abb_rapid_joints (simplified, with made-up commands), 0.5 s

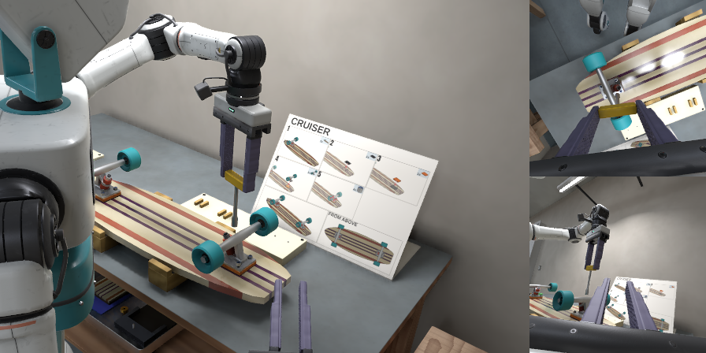R joints 1 28 2 89 -39 75 -95, 449 -179 190, 28 88 37, 95 -30 0, 30. L joints 112 30 -92 100 -70 95 -88, 427 104 258, 0 0 -100, -36 93 0, 68. Torso joints 392. Base. Camera 151 -827 748, 30 84 -44, 95 -30 8
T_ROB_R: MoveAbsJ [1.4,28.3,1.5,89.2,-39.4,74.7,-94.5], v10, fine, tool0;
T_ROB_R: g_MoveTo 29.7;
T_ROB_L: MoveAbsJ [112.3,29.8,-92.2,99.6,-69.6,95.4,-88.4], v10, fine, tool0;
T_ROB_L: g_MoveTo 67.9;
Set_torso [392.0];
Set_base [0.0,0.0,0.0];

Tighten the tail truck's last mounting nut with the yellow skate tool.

T_ROB_R: MoveAbsJ [1.4,28.2,1.5,89.2,-39.4,74.7,-94.6], v10, fine, tool0;
T_ROB_L: MoveAbsJ [114.8,21.8,-94.4,94.6,-66.8,93.3,-68.8], v100, fine, tool0;
T_ROB_L: g_MoveTo 58.2;
Set_base [-0.1,0.0,0.0];
